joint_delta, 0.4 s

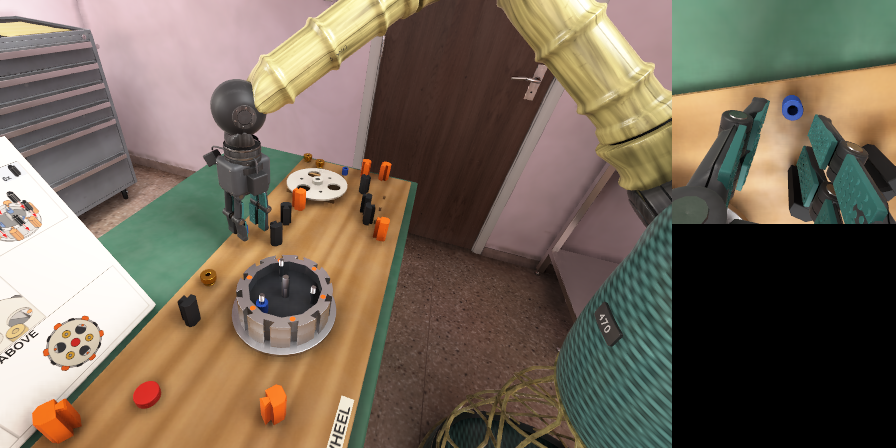R joints 129 14 34 91 138 56 66, 805 -69 53, -1 0 -100, -41 -91 0, 38. Torso joints 508. Camera 518 389 463, 18 -78 -60, -95 -30 10

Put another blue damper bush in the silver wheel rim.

R491499497501496491506500
